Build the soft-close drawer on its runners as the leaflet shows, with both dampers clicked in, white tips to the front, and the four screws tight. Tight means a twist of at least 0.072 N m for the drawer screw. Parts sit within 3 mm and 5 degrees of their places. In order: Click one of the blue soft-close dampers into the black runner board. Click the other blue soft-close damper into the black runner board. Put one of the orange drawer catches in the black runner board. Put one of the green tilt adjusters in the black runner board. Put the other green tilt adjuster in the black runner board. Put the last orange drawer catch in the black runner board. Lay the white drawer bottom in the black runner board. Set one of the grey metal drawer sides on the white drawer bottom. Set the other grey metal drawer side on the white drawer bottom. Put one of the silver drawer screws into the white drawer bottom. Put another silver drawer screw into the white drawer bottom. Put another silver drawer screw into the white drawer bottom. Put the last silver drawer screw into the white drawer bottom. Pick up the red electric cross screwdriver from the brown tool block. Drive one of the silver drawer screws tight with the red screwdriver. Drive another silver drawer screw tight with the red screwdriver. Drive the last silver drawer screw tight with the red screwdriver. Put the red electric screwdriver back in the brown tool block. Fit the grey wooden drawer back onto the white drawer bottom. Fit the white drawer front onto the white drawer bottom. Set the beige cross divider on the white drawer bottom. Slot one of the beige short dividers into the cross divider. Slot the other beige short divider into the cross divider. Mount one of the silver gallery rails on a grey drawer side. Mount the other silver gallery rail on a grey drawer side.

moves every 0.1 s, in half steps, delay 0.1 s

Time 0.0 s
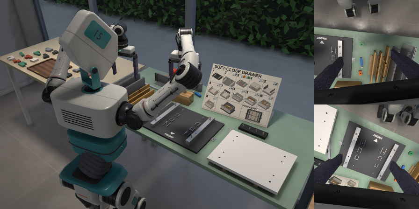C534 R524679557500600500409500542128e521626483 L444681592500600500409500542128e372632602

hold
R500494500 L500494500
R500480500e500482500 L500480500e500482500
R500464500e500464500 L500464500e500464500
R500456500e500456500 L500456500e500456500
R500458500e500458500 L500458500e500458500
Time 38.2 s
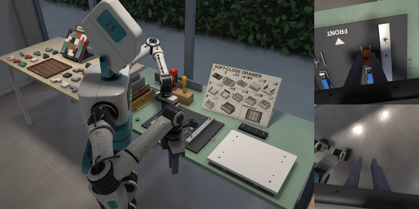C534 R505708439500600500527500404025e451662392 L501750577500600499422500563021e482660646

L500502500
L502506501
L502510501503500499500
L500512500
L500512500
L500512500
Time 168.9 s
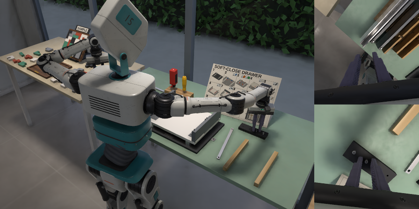C534 R628755554500600500401500516012e575673503 L399708628500600500598500521032e332663602

hold
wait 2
R500482500
R500460500
R500434500
R500416500
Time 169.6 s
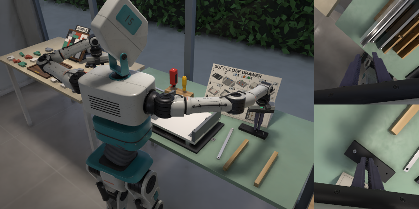C534 R628751554501600500401501516008e575672502 L399708628500600500598500521032e332663602

R500402500
R497396501
R488396505499496502500
R475402511500490500500
R446424524500480500500e499466490
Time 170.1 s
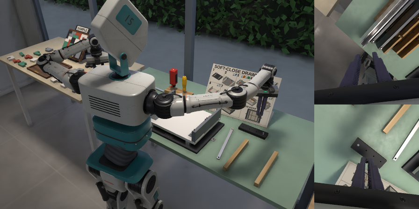C534 R627724555500600500401500515008e575662500 L399708628500600500598500521032e333663602

R424450534499472502500
R409478539499466502500
R404500541499464502500
R403512543499464502500
R402516544501464503500
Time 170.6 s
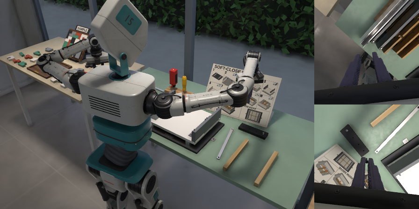C534 R607713564501600500401501488008e575658496 L399708628500600500598500521032e333663602

R401518546501462503500
R400518543501462503500
R402516544501464503500
R402514544501464503500
R402516544499464502500e494494541
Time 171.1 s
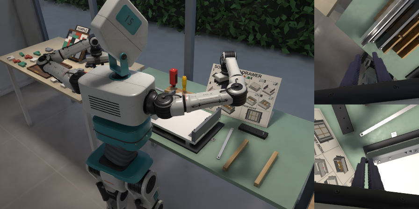C534 R580717576501600500411501454008e575659501 L399708628500600500598500521032e333663602

R403516543500464500500e492492544
R403514543502464501500e489494554
R403514543501464503500
R403514543499464502500
R402514544500464500500
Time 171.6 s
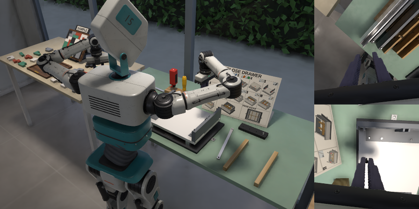C534 R553721587500600500432500427008e572658515 L399708628500600500598500521032e333663602

R402516544502464501500
R403516543502464501500
R403516543502464501500
R405516544502464501500
R409522539502466501500
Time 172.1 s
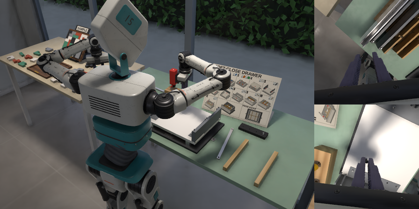C534 R526725599500600500461500408008e564659535 L399708628500600500598500521032e333663602

R421526535500470500500
R446528524500480500500
R469528514502490501500
R488518505
hold
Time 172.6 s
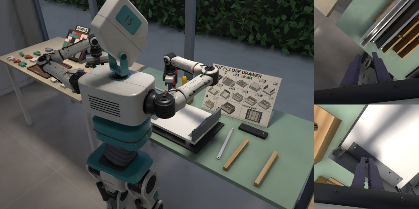C534 R507732607500600500484500401008e554662549 L399708628500600500598500521032e333663602

hold
hold
R502510501499498502500e500500500
R503518502e499504502
R505520503e499504502
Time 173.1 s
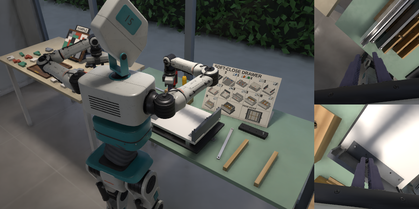C534 R507734607500600500484500401008e554662549 L399708628500600500598500521032e333663602

R504520500e498508503
R502520501
R500520500500500500500
R500516500
R500510500
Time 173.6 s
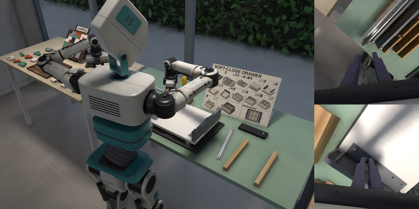C534 R508739608499600500485500401008e554665549 L399708628500600500598500521032e333663602

R500506500
R500506500
hold
hold
hold
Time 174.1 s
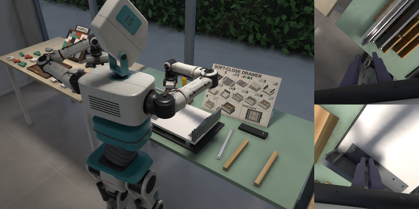C534 R508741608500600500485500401008e554666549 L399708628500600500598500521032e333663602

R500502500
R500508500
R500512500
R500512500
R500512500
R500512500
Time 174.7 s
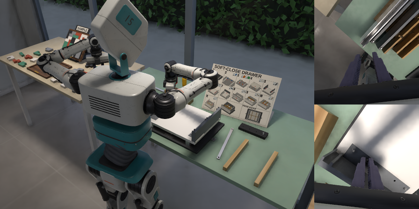C534 R508744608500600500485500401008e554667549 L399708628500600500598500521032e333663602

R500510500
R500508500
R502506501
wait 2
R502502501500500500514
R502500501500500500510
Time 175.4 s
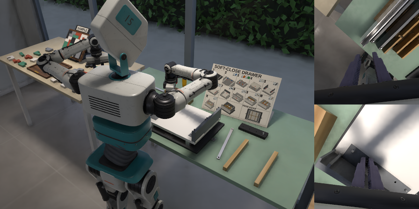C534 R508745608499600500485500401008e554668549 L399708628500600500598500521032e333663602

hold
hold
hold
hold
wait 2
R500482500
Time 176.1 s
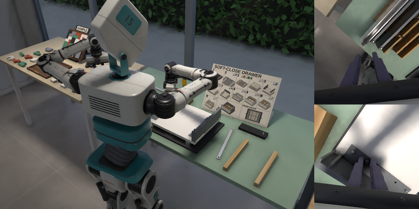C534 R508745608499600500485500401018e554668549 L399708628500600500598500521032e333663602

R505462496
R529446487499500497500
R555442474499500497506
R577452464499500497500
R591470456498500496500
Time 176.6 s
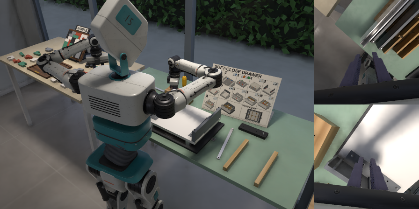C534 R517733604501600500485500401018e558663544 L399708628500600500598500521032e333663602

R596480455499500495500
R599484454499500495500
R599484454499500495500
R599486454
R598486456499500495500e522492434
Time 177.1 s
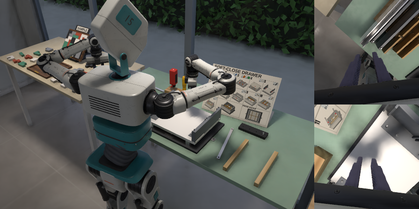C534 R543728591505600499485500401024e569660525 L399708628500600500598500521032e332663602

R599484454e518490434
R597484453499500495500
R597484453499500495500
R599484454499500495500
R599486454499502495500
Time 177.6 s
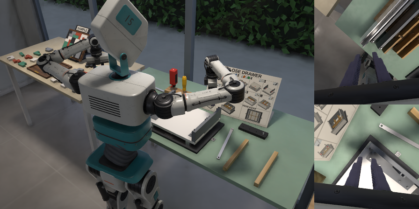C534 R571724579509600499485500401024e574659507 L399708628500600500598500521032e332663602

R598486456499500495500
R598484456499500495500
R599484454500500493500
R599484454500500493500
R597484453499500495500e499492478
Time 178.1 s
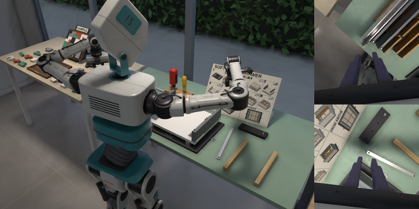C534 R598720566514599498485500401024e575661495 L399708628500600500598500521032e332663602

R596486455499500495500
R598488456500500493500
R599492454500502493500
R594512455499502495500
R585538462499500495500
